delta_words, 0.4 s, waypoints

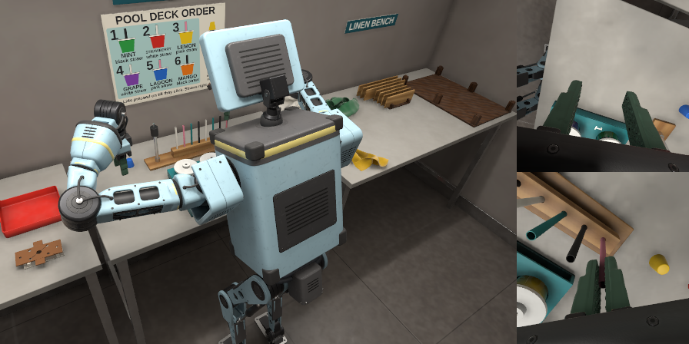R -67 935 1493, 0 100 1, 16 -1 99, 7. L -384 821 956, 0 100 0, -63 0 78, 46. Base. Camera 1086, 5 64 76, 100 -9 0

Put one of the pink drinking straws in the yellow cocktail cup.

R right 10 up 60 near 30 cw 1 close 7 L away 1 cw 1 B500500500
